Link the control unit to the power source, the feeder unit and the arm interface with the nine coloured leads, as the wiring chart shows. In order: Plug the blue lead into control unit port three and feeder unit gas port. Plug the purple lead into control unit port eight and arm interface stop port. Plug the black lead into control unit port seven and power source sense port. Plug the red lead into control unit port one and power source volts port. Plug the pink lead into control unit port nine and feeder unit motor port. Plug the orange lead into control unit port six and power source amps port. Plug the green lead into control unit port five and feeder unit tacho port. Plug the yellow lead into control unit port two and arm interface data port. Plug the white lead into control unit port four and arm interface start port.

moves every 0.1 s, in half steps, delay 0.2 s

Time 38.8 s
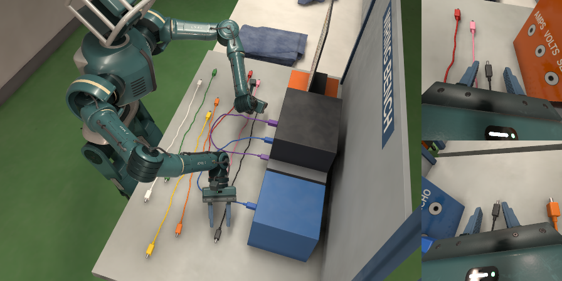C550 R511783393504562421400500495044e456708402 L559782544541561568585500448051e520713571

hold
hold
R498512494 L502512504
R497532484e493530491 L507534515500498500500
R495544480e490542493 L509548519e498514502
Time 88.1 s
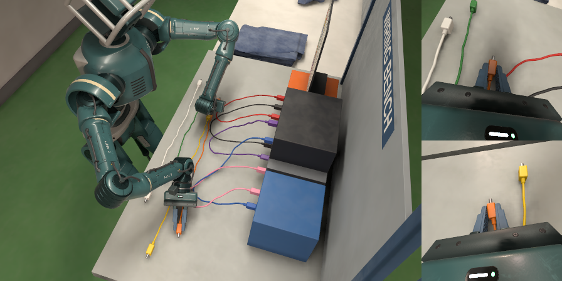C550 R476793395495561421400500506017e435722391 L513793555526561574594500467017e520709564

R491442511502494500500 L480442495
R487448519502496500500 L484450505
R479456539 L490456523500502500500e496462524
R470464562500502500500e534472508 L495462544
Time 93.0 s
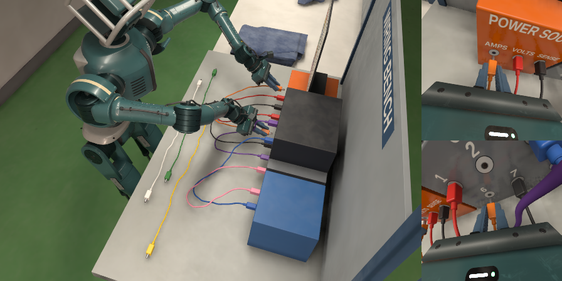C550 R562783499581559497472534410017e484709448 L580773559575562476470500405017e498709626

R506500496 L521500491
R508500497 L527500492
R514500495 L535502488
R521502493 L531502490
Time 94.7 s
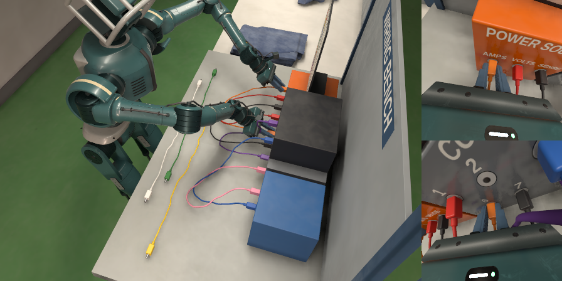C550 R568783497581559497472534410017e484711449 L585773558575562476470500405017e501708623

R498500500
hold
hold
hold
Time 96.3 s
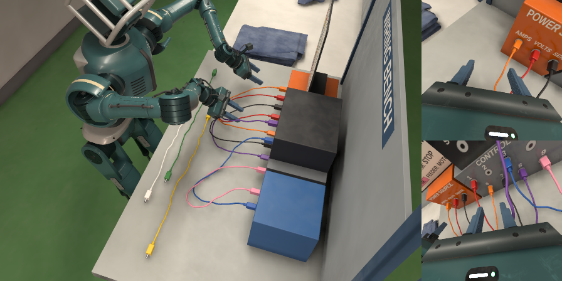C550 R530757498580559495470534411036e477687437 L559770574578562510512500401078e490709633

R406540431491554513540 L432520549502452500500
R407550425489558515500 L432520549502452500500e517506489
R407550425489560515500e518528527 L431518547500452500500e515506487
R407550429489560513500e515510539 L431518547500452500500e513510489
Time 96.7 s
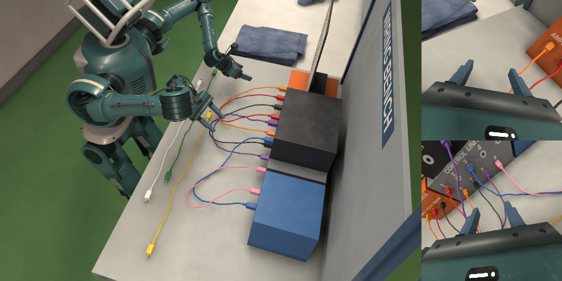C550 R509761486570564467440526424060e477686439 L544774584570562536546500411079e491712632

R405548429489560513500e509500539 L429518547502454500500e511512491
R403548429489560515500e508502533 L429518547502454500500
R402548431489560515500e509518515 L431518545500452500500
R402546435489560513500e509540491 L431518543500454500500
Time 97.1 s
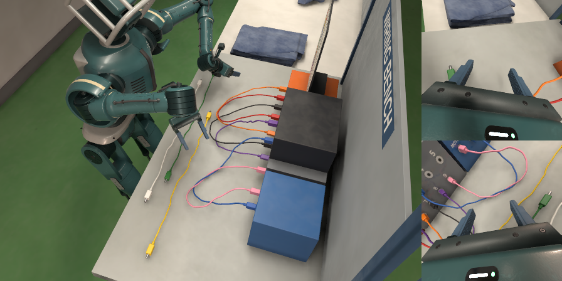C550 R486773468537566435409512460077e480689447 L526778595551561560576500435079e493714630

R412542444491554511500e506548474 L439516538502460500500
R435532457493540510500 L456510527500470500500e500496502
R456522471495528508500 L471506518500480500500e502492498
R473512484498518506500 L481504511500488500500e502494498
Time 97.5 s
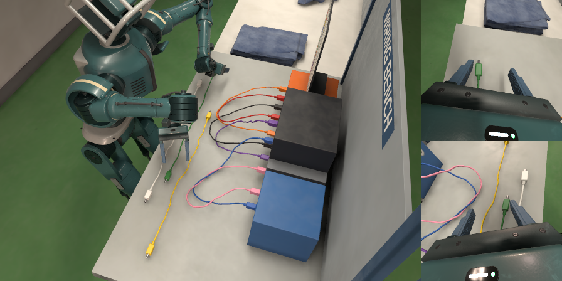C550 R469781456505563422400503496077e482698444 L514781603532561572592500460079e493716631

R485508491500510502500 L487504507500492502500
R490506495500506502500 L494502504
R494502498 L496502502500498500500
hold
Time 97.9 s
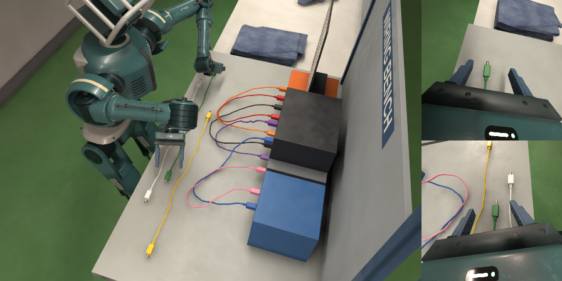C550 R465783453496562421400501505077e481700442 L511782605527562574594500466079e493715631

hold
R500500500500500500461 L500500500500500500460
L500500500500500500460
L500500500500500500460
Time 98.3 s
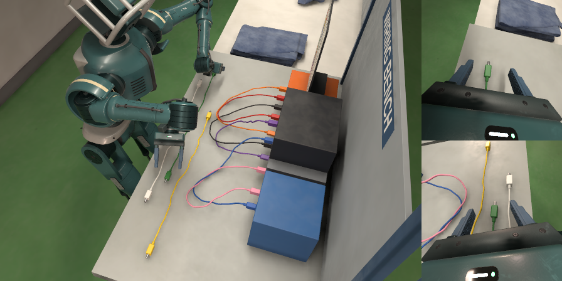C550 R464783453495562421400500506077e481700441 L510782605526562574594500467079e493715631

L500500500500500500464
hold
hold
hold
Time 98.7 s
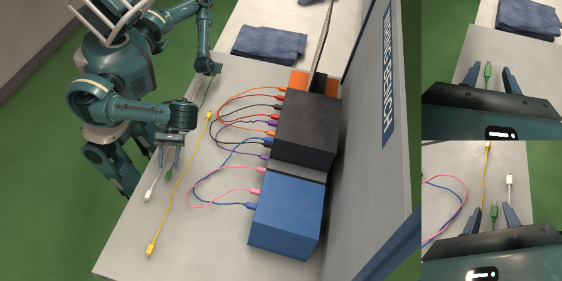C550 R464783453495562421400500506039e481700441 L510782605526562574594500467040e493715631

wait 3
R500502500
R499518492 L499518508500498500500
R495538482500498500500 L499542518500494500500
R495544484 L499552518
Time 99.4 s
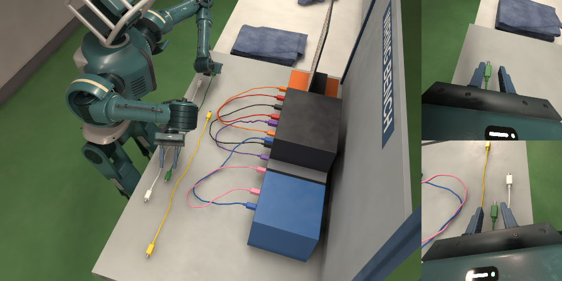C550 R464784453495562421400500506038e481701441 L510782605526562574594499467031e493715631

R499540492 L499546510500498500500
R500526496 L498528504
hold
L500502500
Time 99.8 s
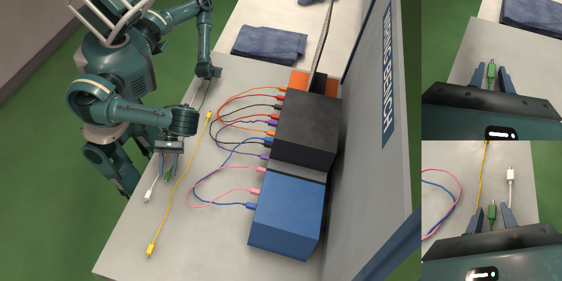C550 R463792450496561421400500505038e482706441 L510791608524561575595500470031e494718630

R500500502500500500462 L500500500500500500469
hold
R500500500
hold
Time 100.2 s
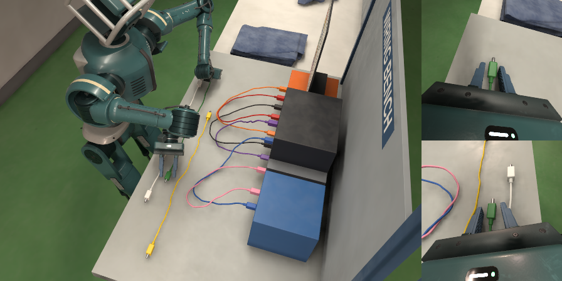C550 R463793450496562421400500505035e482707441 L510793608524561575595500470025e494719629

hold
hold
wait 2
R502486496 L504482496500502500500
R506474494500498498500 L509464493500504500500
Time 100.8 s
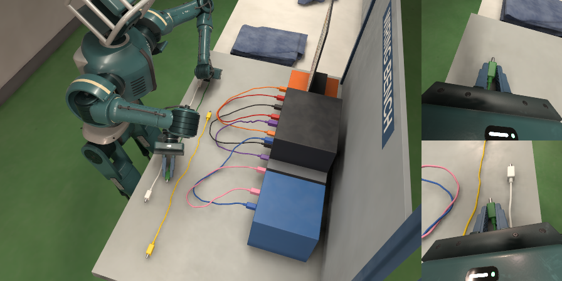C550 R463793450496562421400500505017e482707441 L510793608524561575595500470017e494719629

R511468491 L511456487500506502500
R513464485500498500500 L511454481500508500500e502480502
R518458473500496500500 L516448469500510500500e515474489
R521454459500492500500 L517442457500510500500
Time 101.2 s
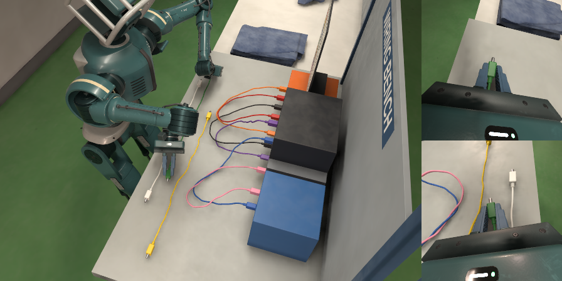C550 R465787448497562421400501504017e480701438 L512785606526562574594500466017e493715630

R524454446500488500500 L518442443500512500500
R522458435500486500500 L517446433502516500500
R517464427500486500500 L511452425502516500500e560436420
R512468419500484500500 L504460416500518500500e554450412
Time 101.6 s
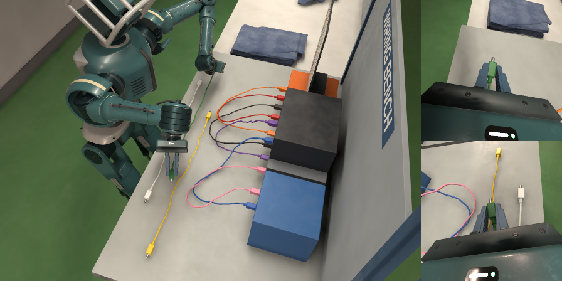C550 R469779440501562422400500498017e476692431 L515775597532562571591500459017e498710626

R508474412500482500500e425466423 L498466408500520500500e549462405
R506476408498482500500e399500393 L495470403500520500500e545460393
R506480406500482500500e368538373 L495476399500520500500e534444378
R505484402500480500500e340558377 L493478397500522500500e519432371
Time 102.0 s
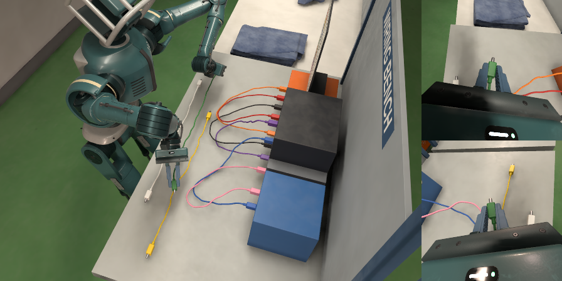C550 R472771421512563423401500485017e456682409 L516764576543562566584500445017e513696601

R503484402498482498500e326566404 L493478399500522500500e503428374
R501484402498482498500e322572434 L493482403500522500500e488436383
R503484398498482498500e320582462 L493484401500524502500e477444390
R503486394498482500500e326594488 L491486393500526502500e473458398
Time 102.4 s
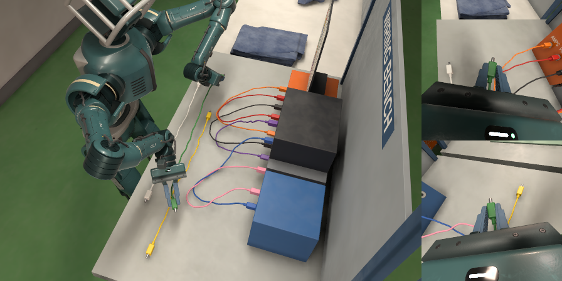C550 R473768402521563425404500473017e429692390 L515760557552562559575500434017e515685579

R505488398498482500500 L492486389498526500500e476480412
R510490412498480498500 L494490389498526500500e481498425
R519492433498478498500 L500492390500528500500e483504431
R526496450498478500500 L502494386500532500500e480506436
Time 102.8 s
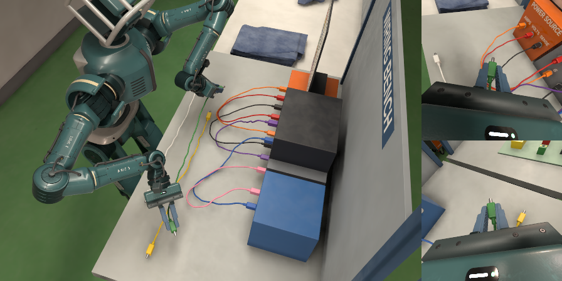C550 R474765378532563429409500459017e389712387 L513756531563562547560500420017e509677553

R533496458500476498500e484502505 L506496384500534500500e480506442
R535498464500476498500 L510498384500534500500e479508448
R536500470500474500500 L514498387498534502500e481510457
R542498477500474500500 L518498389498534502500e488516465
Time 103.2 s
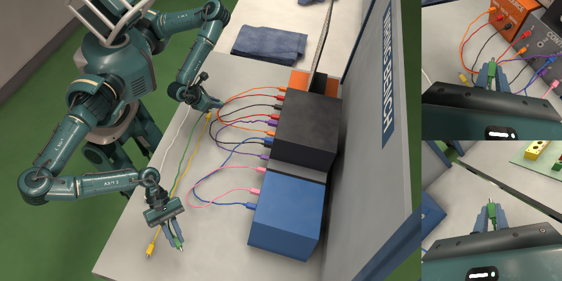C550 R480764367544562435417500445017e384715389 L514755506572562532540501408017e505678539

R546500495500472500500 L525500393500534500500e494524470
R553504518500470498500 L531506394500534500500
R561508544500470498500 L535512396498534500500
R569512569500470500500 L539516400498534500500
